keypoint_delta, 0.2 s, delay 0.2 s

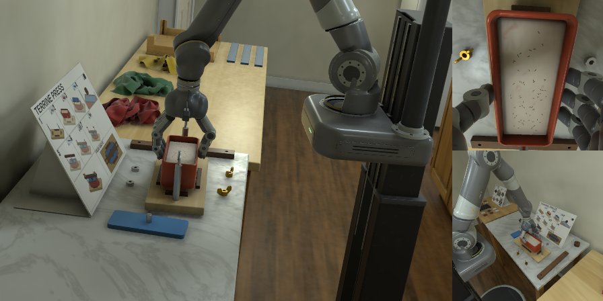R -45 700 1701, -1 100 8, -100 -1 1, 84, tips 0 -54 176, 30 54 178, 0 54 178, -30 54 178. Base. Camera 1654, 4 38 93, 99 -11 0

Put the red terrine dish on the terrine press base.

R501509500486500501515500500t500527496i500485499m500485499r500485499
